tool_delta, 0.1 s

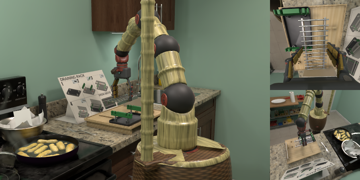R -71 432 1939, 2 100 0, -85 1 53, 92. Base. Camera 579, 0 20 98, 100 0 0

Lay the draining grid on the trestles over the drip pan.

R528457500498500500490 B500500500
